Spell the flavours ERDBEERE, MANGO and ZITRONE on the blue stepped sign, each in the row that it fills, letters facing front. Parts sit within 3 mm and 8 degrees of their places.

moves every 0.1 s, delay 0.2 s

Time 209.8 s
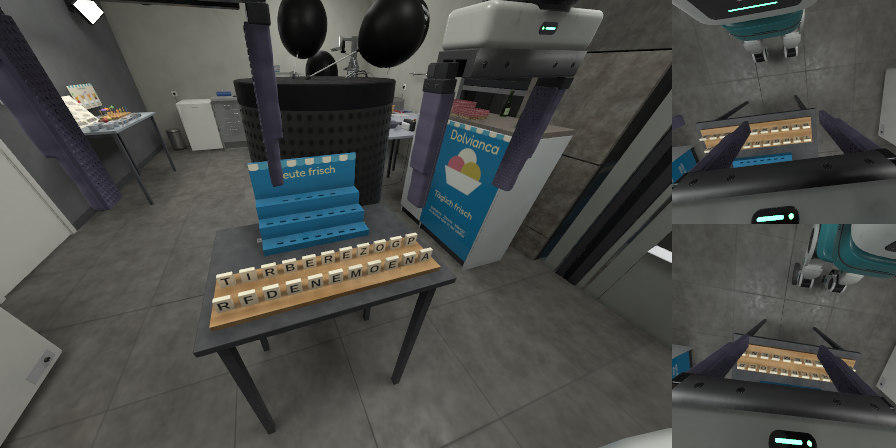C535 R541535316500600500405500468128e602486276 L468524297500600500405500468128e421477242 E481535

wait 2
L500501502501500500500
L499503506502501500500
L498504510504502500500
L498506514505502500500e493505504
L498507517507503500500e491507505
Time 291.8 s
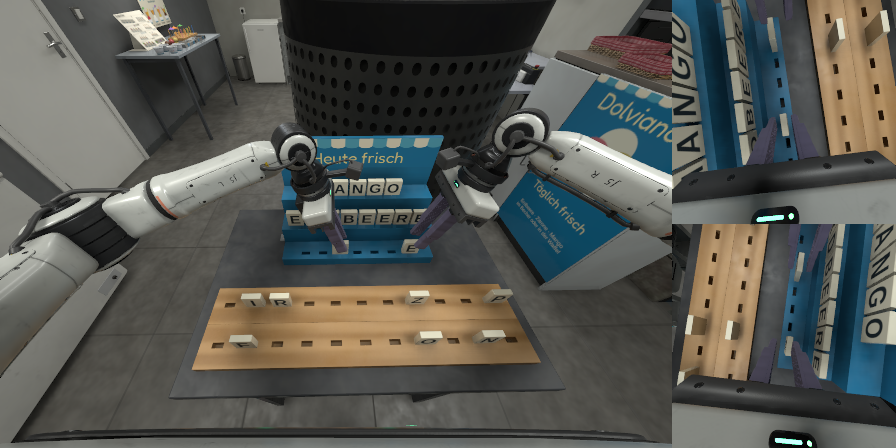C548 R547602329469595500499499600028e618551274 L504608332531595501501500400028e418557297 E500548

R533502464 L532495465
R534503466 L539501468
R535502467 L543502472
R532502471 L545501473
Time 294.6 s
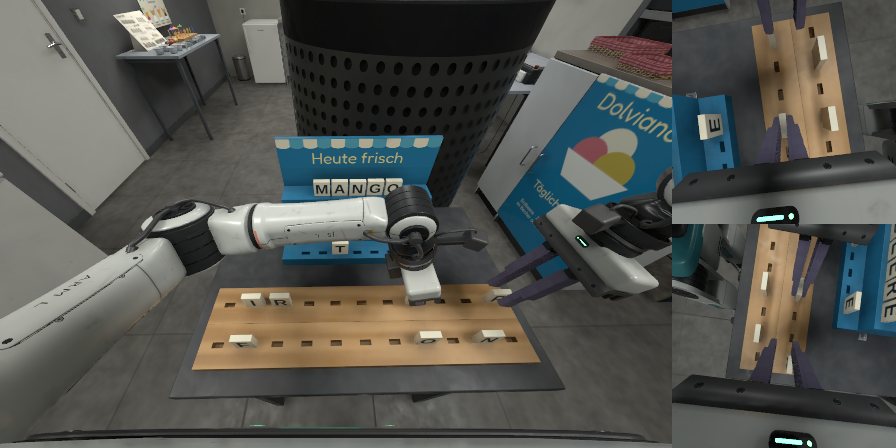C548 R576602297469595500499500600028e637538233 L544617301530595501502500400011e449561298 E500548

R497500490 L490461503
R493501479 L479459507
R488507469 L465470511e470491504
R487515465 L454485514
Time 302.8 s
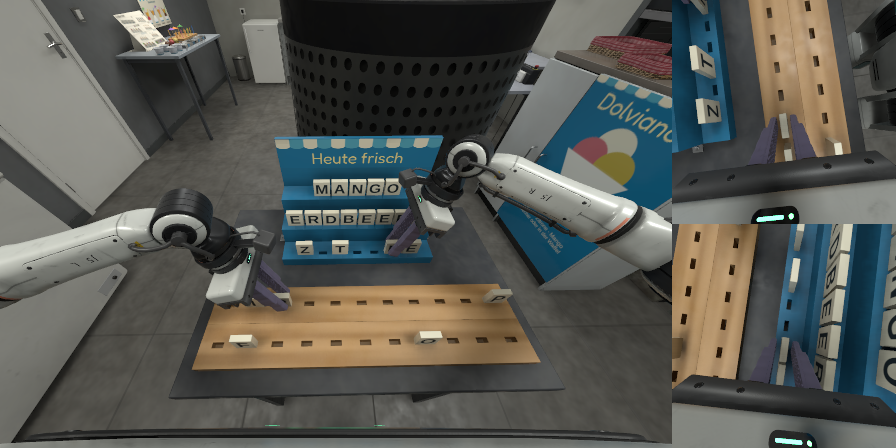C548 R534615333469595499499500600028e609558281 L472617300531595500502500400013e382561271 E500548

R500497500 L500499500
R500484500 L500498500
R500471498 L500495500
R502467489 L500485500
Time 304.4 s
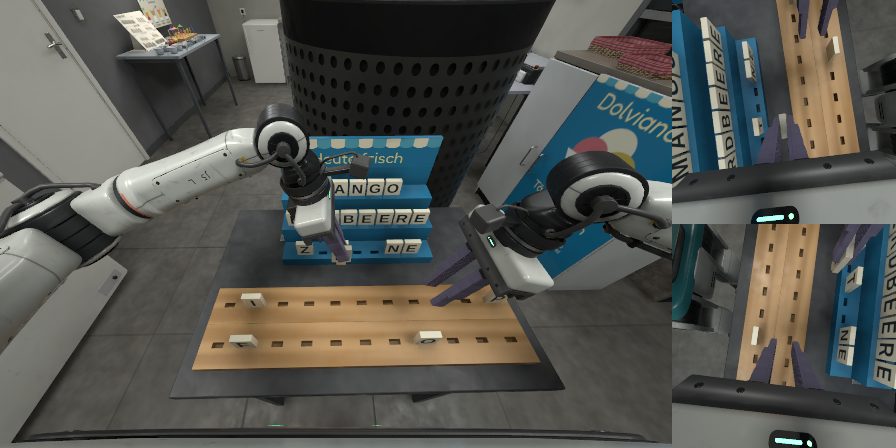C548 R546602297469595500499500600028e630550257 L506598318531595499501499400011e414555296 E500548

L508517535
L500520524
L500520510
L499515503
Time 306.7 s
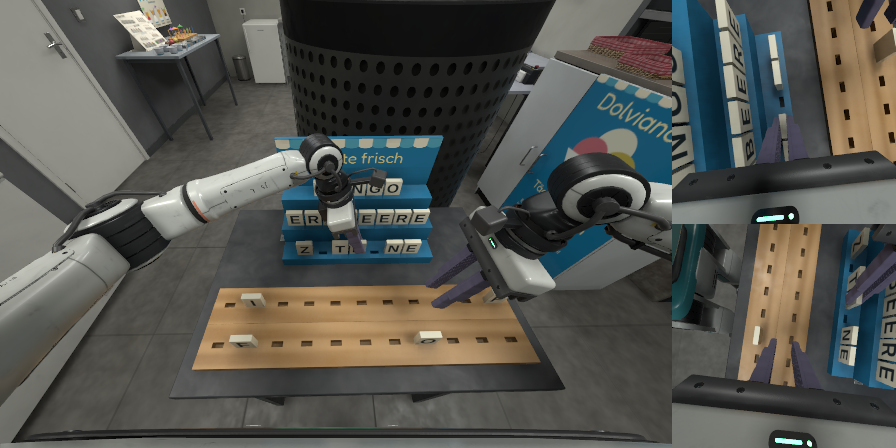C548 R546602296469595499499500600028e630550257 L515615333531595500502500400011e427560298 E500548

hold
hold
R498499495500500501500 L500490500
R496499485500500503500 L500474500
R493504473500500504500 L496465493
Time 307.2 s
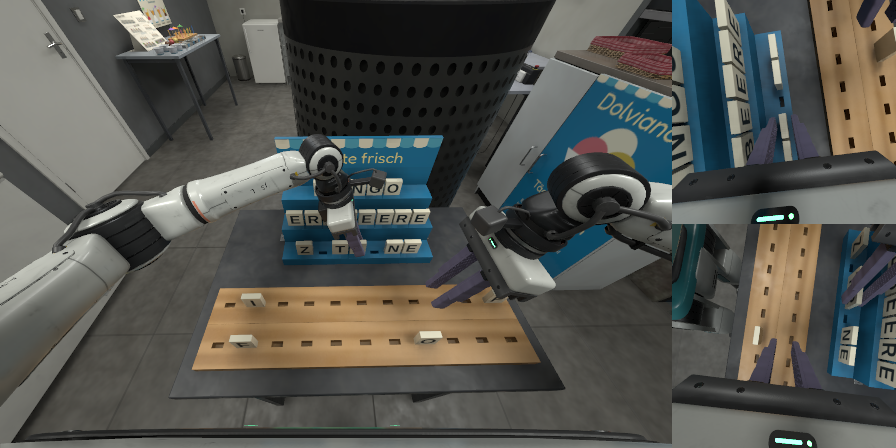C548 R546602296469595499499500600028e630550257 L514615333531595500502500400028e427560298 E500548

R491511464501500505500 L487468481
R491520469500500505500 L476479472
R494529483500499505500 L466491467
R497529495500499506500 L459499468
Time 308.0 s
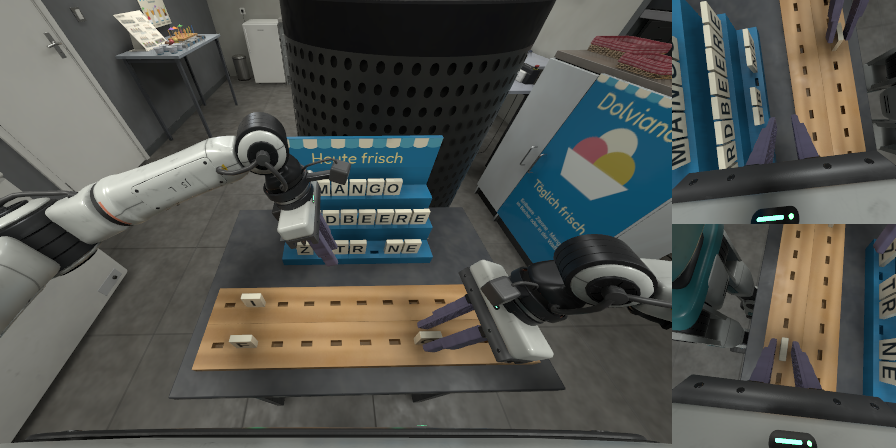C548 R542616281456590500498499600028e635548242 L495600316532595501502501400028e405556292 E500548

L449503478
L450505479
L452509480
L462519484
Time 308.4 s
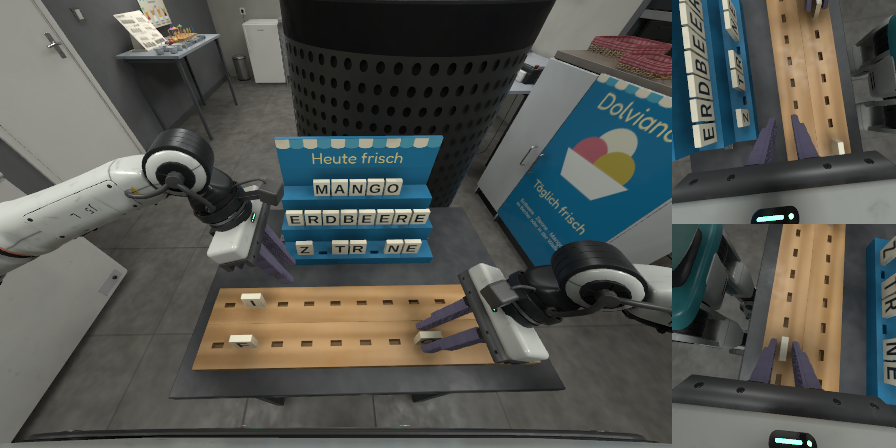C548 R542617282455589500498500600028e635548242 L473601307531595502502501400028e385555277 E500548

L479531490
L492534496
L497527500
L499516500
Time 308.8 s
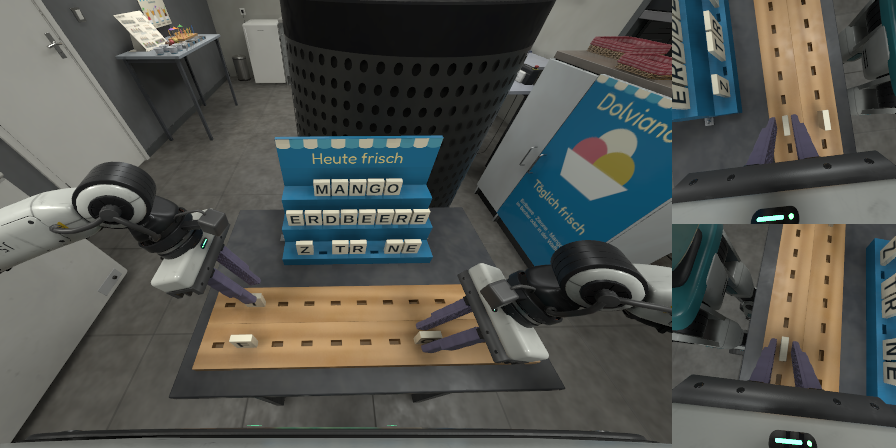C548 R542617282455589500498499600028e635548242 L458609300531595501502500400028e373554261 E500548

L500506500
hold
hold
R500500500500500500472 L500500500500500500472
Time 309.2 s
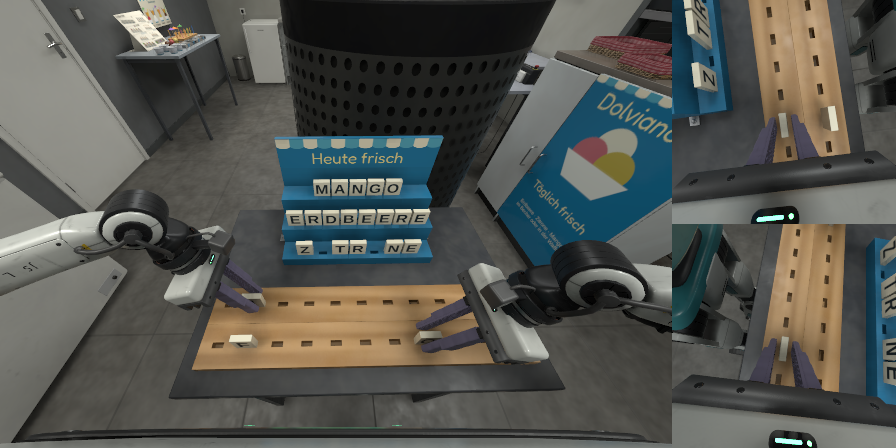C548 R542617282455589500498499600028e635548242 L457617300531595501502500400028e373557260 E500548

hold
hold
hold
hold
hold
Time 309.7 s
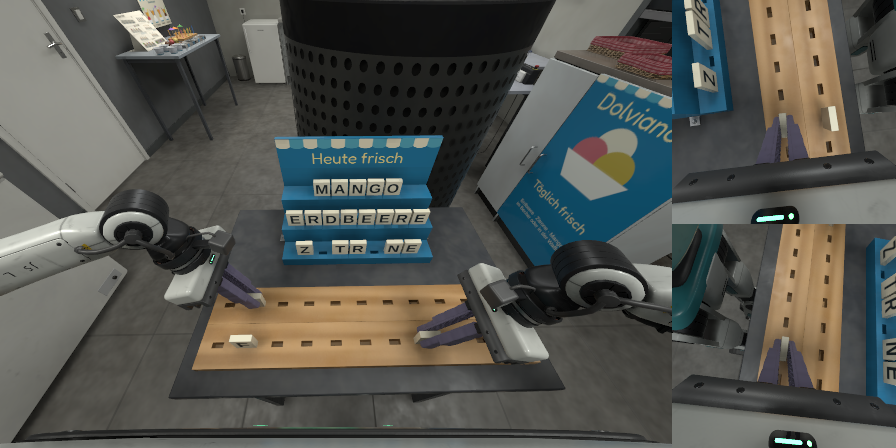C548 R542617282455589500498499600011e635548242 L457617300531595501502500400011e373557260 E500548

hold
R500499500 L500499500
R500496500 L500495500
R500485500 L500483500
R499474500 L502471501
R497464506 L509461506
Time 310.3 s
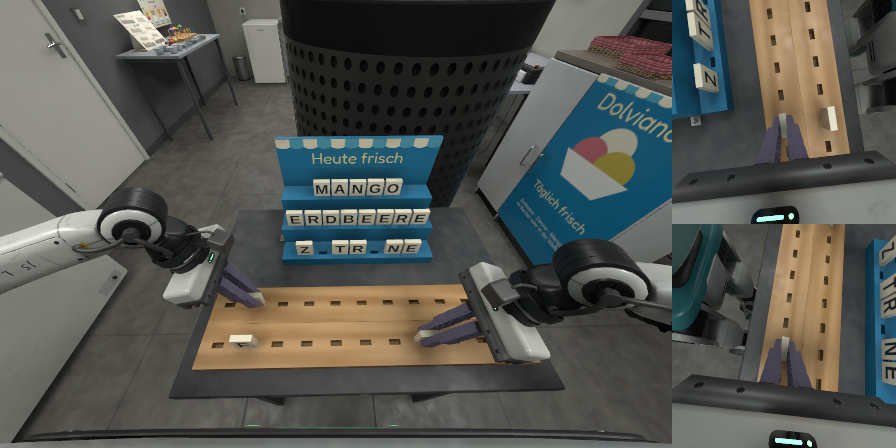C548 R542616282455589500498500600011e635548242 L457615300531595500502500400011e373556260 E500548

R493460515e497495519 L519459512
R487469528499500501500e489505535 L532472519e528497541
R482482539e482514544 L542487525e536501545
R479494545e477516546 L547497529e540505542
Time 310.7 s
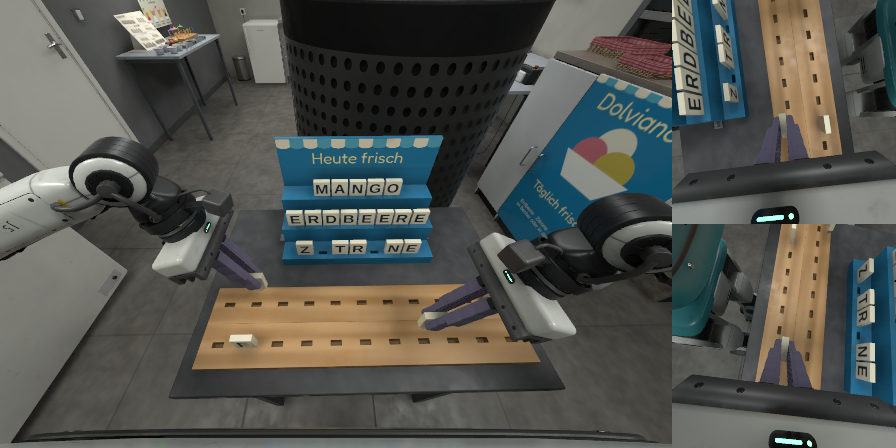C548 R540600286455589500498499600011e635545246 L463599304531595501502500400011e376553267 E500548

R479500546 L547501529e543504537
R479502546 L545503531
R479503547 L540505535
R481505548 L526511539
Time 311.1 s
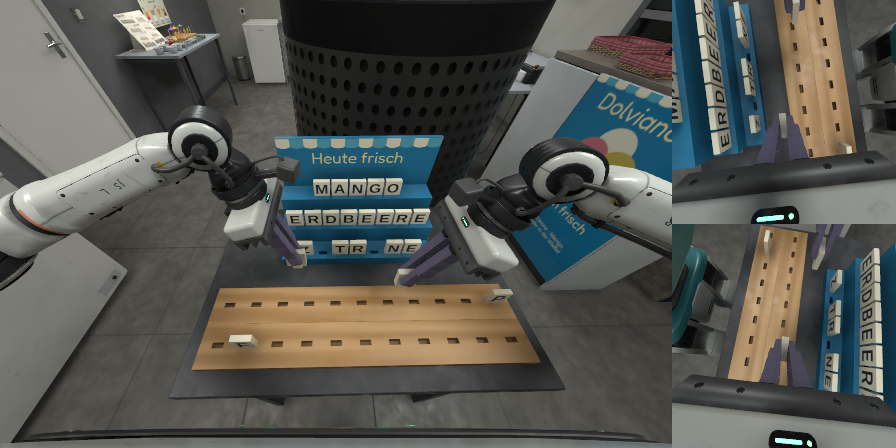C548 R531598305454589498498501600011e625552265 L483598315530595499502499400011e394554286 E500548

R485506547 L511517539
R491511543 L503521526
R497517536 L500522511
R500520521 L499516503
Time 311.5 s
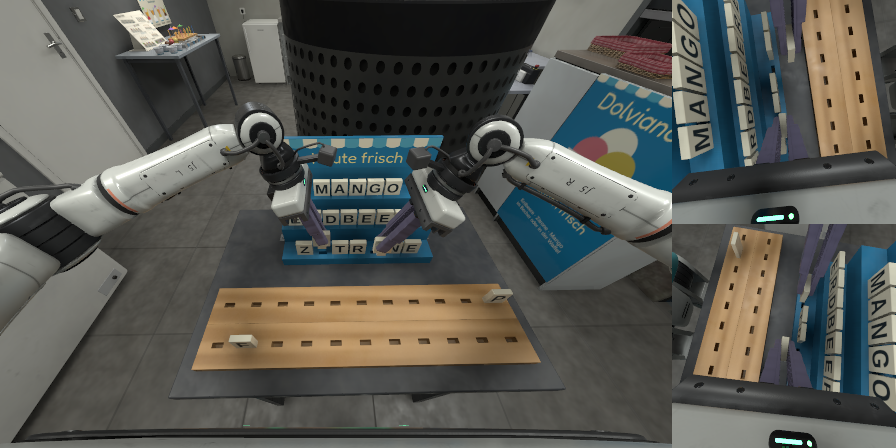C548 R523600325454589498498501600011e613555279 L493603331530595499502499400011e408555294 E500548

R501520508 L498509501
R501515502
R501508501
hold
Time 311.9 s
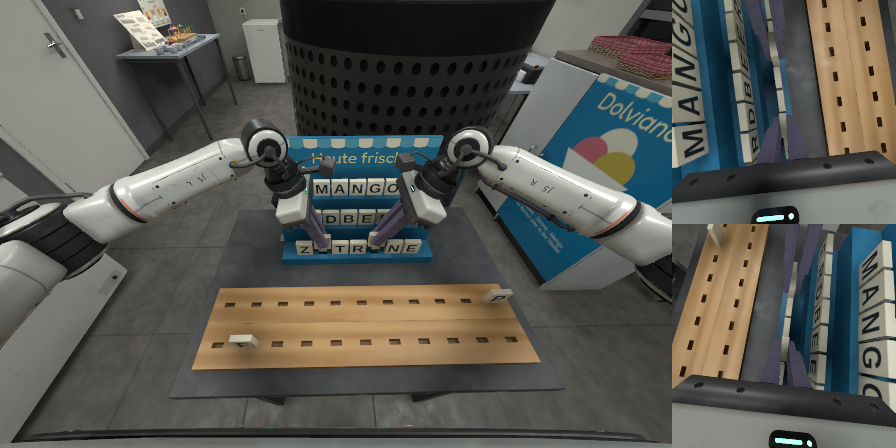C548 R523608333454589499498500600011e608558283 L492609333531595501502500400011e409558293 E500548

R500501500
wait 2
R500502499 L500502500
R499504499 L500504500
R499506500 L500506500
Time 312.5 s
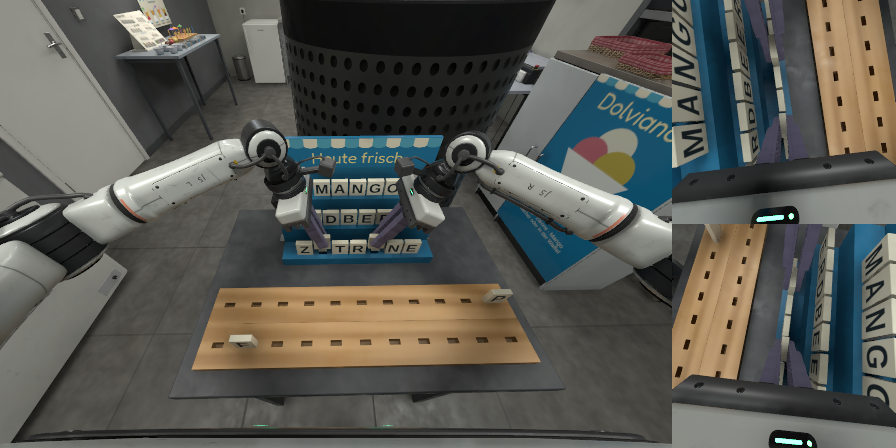C548 R523609333454589499499500600011e608559282 L492609333531595501502500400011e409558293 E500548

R500508501 L500508500
R500510500 L500511499
R500511500 L500512500
R500508500 L500507500
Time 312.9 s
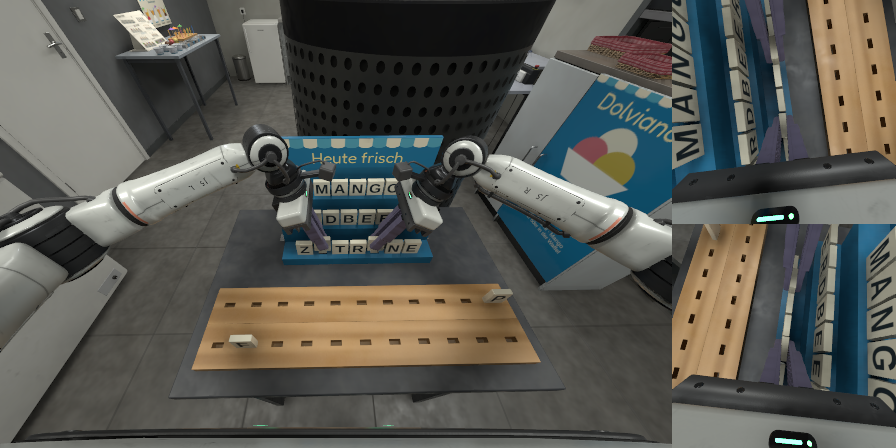C548 R523612333454589499498500600011e608560282 L492611333531595501502500400011e409559293 E500548

L500502500
hold
hold
R500501500500500500517 L500501500500500500517
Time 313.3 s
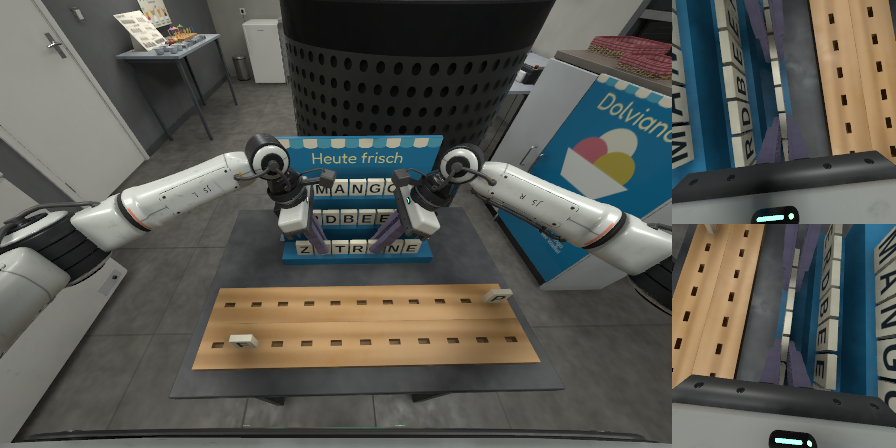C548 R523614333454589499498500600011e607561282 L492615333531595501502500400011e408560293 E500548

hold
hold
hold
hold
hold
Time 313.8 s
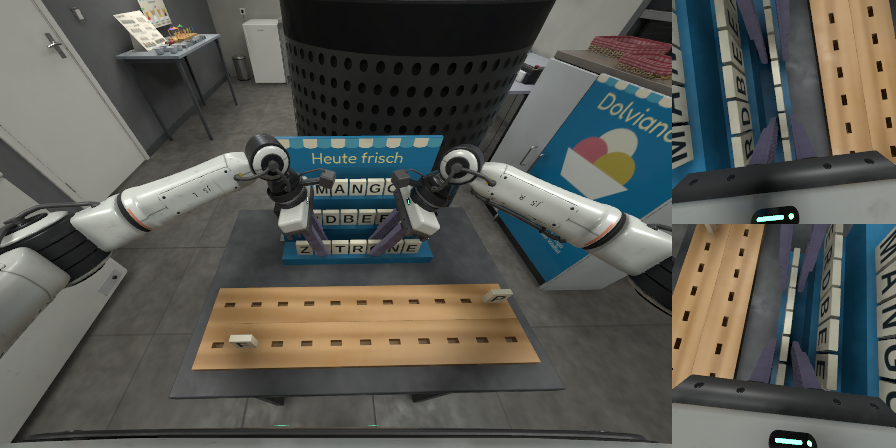C548 R523615333455589499498500600028e607561282 L492615332531595501502500400028e408560292 E500548

R500491500 L500492500
R500476500 L500478500
R502467493500500498500 L499468495
R506468482500500495500 L499466486
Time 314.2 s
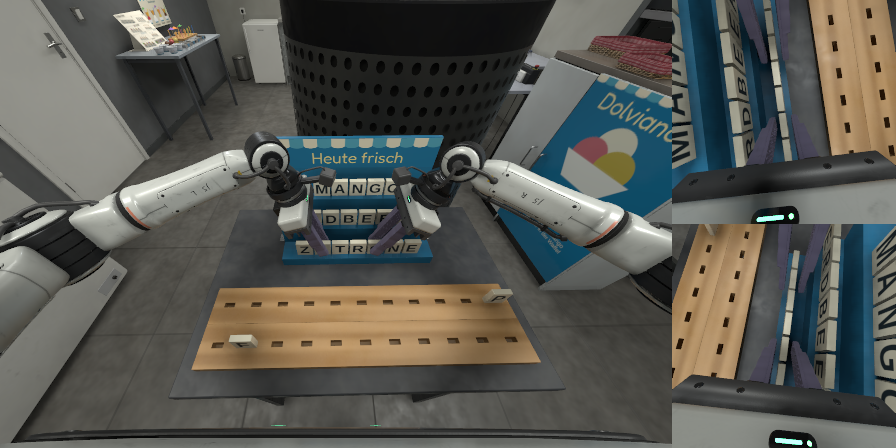C548 R523612333454589500498500600028e607561282 L492612332531595501502500400028e408560292 E500548

R512475470500500494500 L497473474
R520483462500500494500 L494482463
R525486459499500493500 L491486458
R529484461499500493500 L488484458
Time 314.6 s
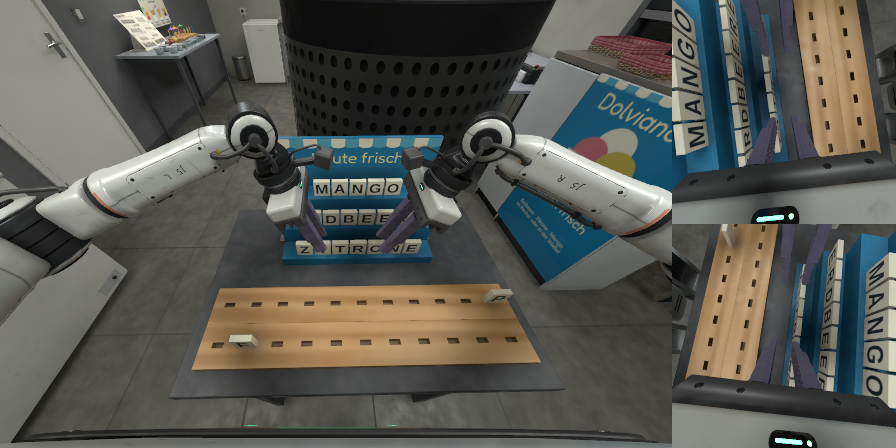C548 R526600324461592500499499600028e611554281 L491600324531595501502501400028e406555293 E500548

R529482465499499494500e523482478 L488482463
R526483470e522484476 L489483468
R520487476 L491486475499501500500
R514491483 L493491482
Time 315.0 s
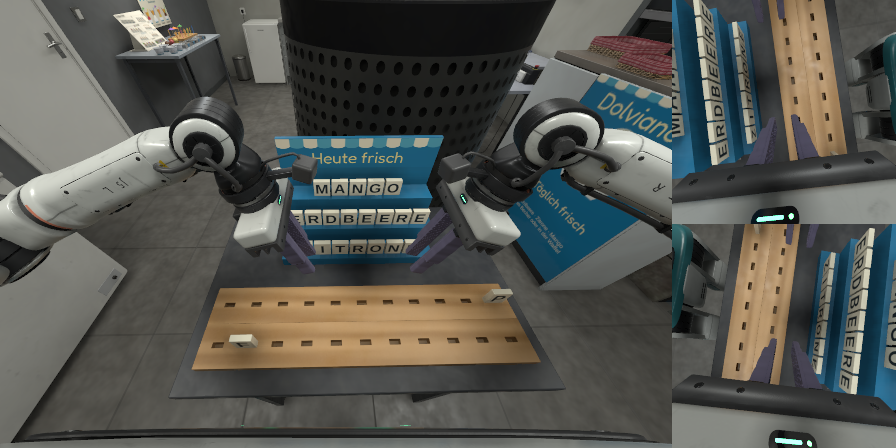C548 R538592308469595501499499600028e621548272 L487592307531595502502501400028e398553289 E500548

R508494490499500500500 L496495489
hold
L500499500
hold
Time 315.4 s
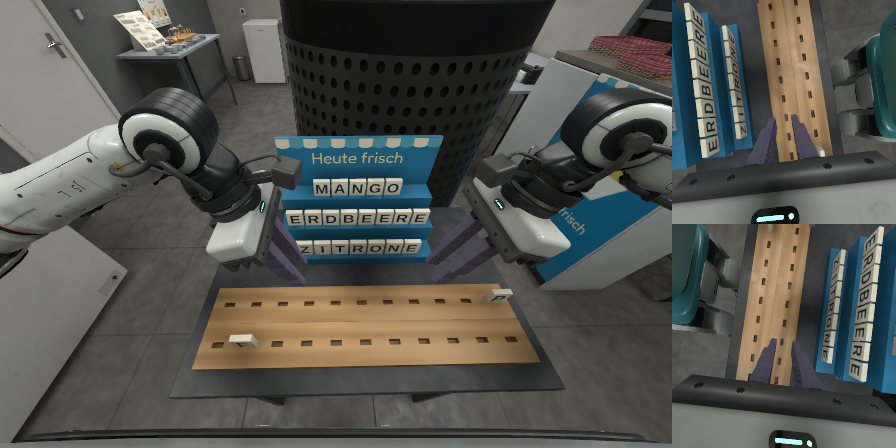C548 R544589301469595500499499600028e627545264 L484589300531595501501501400028e394551287 E500548

hold
hold
hold
hold
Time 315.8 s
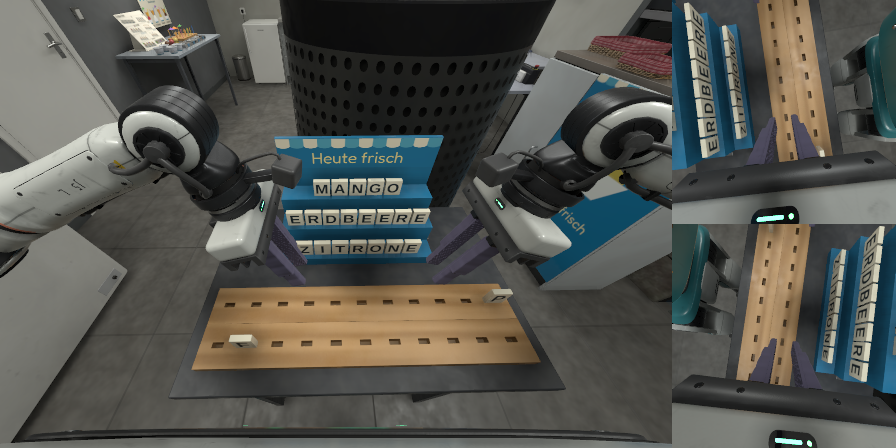C548 R544589301469595500499500600028e627545264 L484589301531595501501500400028e394551287 E500548

hold
hold
hold
hold
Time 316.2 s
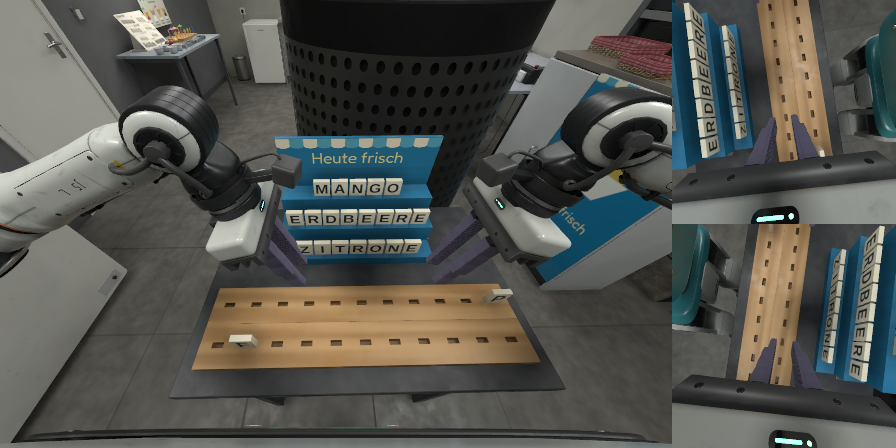C548 R544589301469595500499500600028e627545264 L484589301531595501501500400028e394551287 E500548

hold
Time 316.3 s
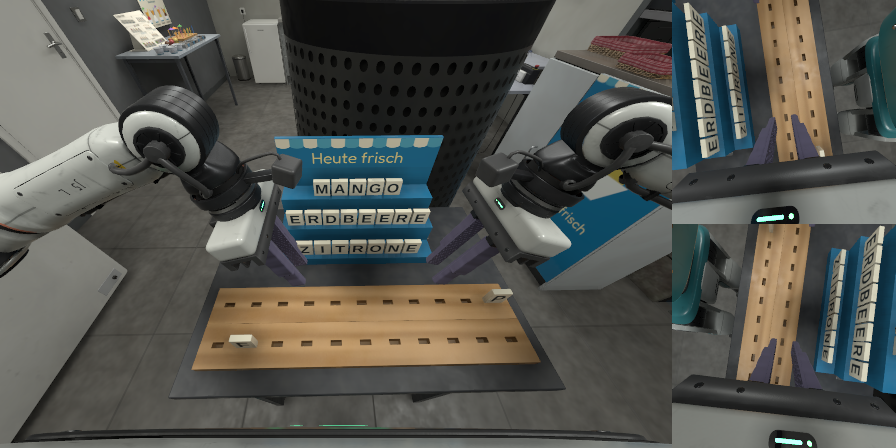C548 R544589301469595500499500600028e627545264 L484589301531595501501500400028e394551287 E500548

hold
hold
hold
hold
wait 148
done
